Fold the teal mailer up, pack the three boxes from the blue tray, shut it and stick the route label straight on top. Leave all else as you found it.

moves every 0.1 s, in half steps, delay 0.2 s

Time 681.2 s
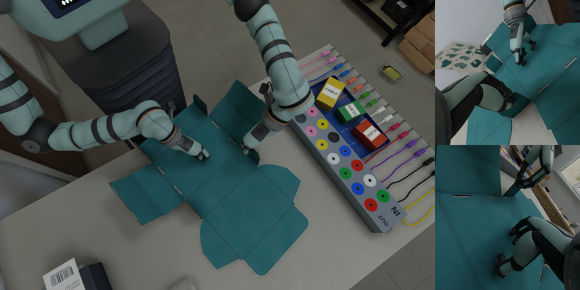C570 R484674306500600500589499455028t512511591i513567591m505536563e389637307 L524658307500600499573500569000t513466604i518456604m504456606e523613390

hold
Rt503498500
hold
Ri499505502
hold
Rt504497500
L499496502501498498500
L496494505500498497500
L490494510497500497500
L486492514497500495500
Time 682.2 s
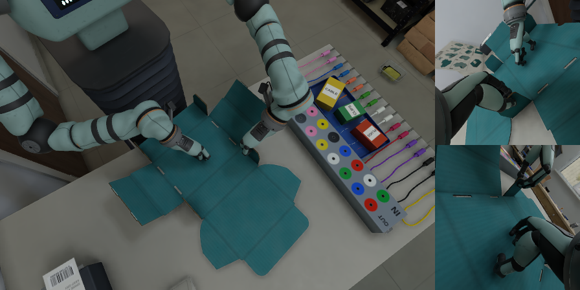C570 R483674306500600500589500455028t512511590i513567591m505536563e389637307 L523658307501600499572500569000t513466604i518456604m504456606e523613391

Rt504497500 L481492520497500495500
L475494524495500493500
Ri498506502 L473498527494500492500
L470502530494500492500
Rt504498500 L469508531495500491500e493526540
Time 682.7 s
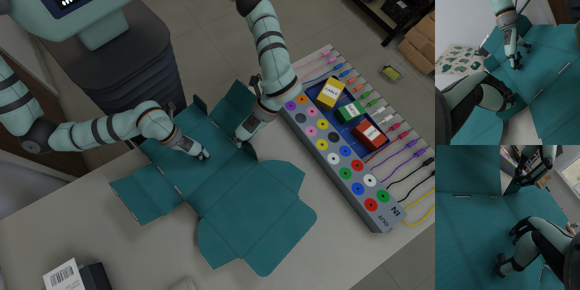C570 R484674306500600500589500455028t513511590i513567591m505536563e389637307 L518657312508599494572498569000t512466604i518456604m503456605e525617400

L470514530495500491500
L473520527495502493500t505479491i499510496
L478524523495502493500
Ri498506503 L482526519496500492500
L484526516498500493500
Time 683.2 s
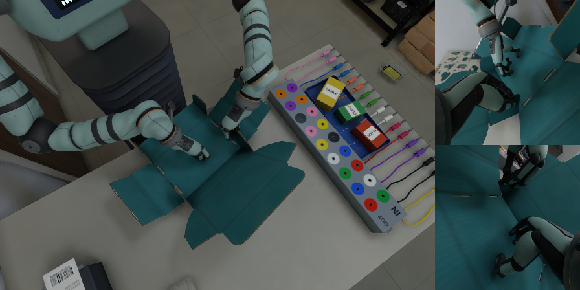C570 R483674306500600500589500455028t513511590i513568591m505536563e389638307 L512661319517598487573497569000t511467604i518456605m503457605e522623410

L490526512498500496500
L492526509500500497500t507479491i499510495m500507497
L496524505
L500522503
L502516501502500501500
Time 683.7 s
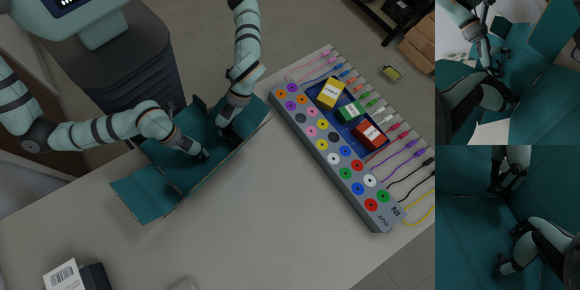C570 R483674307501600500589499455028t513511590i513568591m505536563e389638307 L509666322522596484572495569000t512467604i517456605m503457604e519627414

hold
L504508498
hold
hold
R498520499
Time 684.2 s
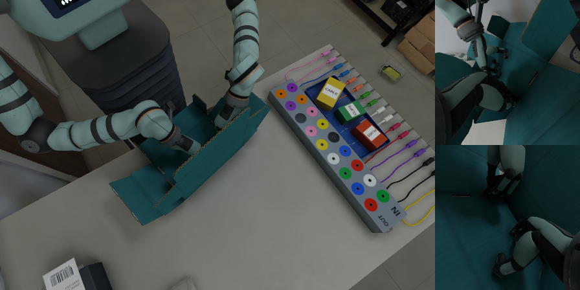C570 R483674307501600500589499455028t513511590i513568591m505536563e389638307 L509667322522596484572495569000t512467604i517456604m502457604e519627415

R498508499
R500492497i499505503e501496496 Lm501506498
R500472497t503497500i499504502e505494491
R501454506500502500500t498503500i500498499
R493460543498510490500t497508499i501490497m500500498
R485474584494518479500t497514497i502485495m500500497
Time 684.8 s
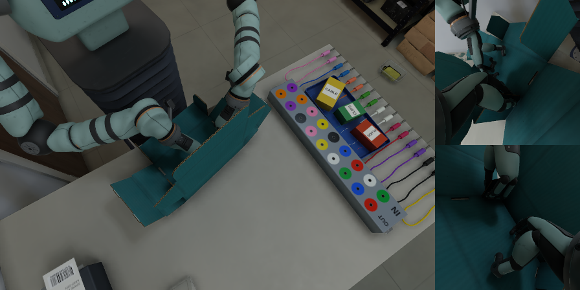C570 R483668307500600500589500455033t517509591i512572594m505536563e390637306 L509668321521596485572495569000t513466604i517456605m502457605e519627415

R483480603492522475500t499515497i502485495
R483484603492524475500t499495500i500504500m500500501e481532583
R478492593490520474500
R472500584489514473500t499489502
R464512569483508473500m500500501
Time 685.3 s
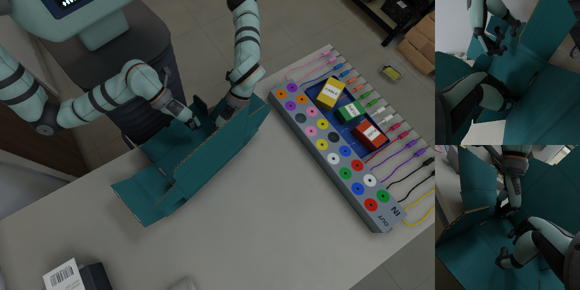C570 R479664331522597491576477439021t513516590i514564591m505536561e384646326 L510668322522596484572495569000t513466604i517456605m502456605e519627415

R458526551481502476500e452502507
R473544527487500484500e469498490
R492556504e490498490
R506540489
R516516484
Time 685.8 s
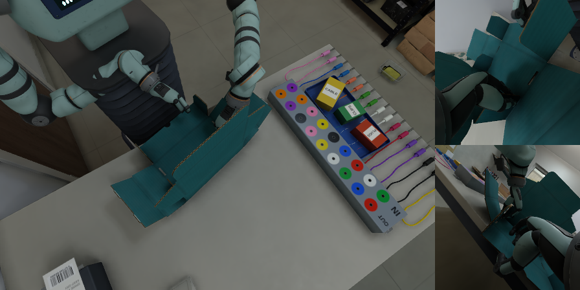C570 R473673342538590478568457440028t513511591i513568591m505536562e375647330 L509668322522596484572495569000t513466604i517456605m502457605e519627415

R519502480
R519498480
R510496488
hold
hold
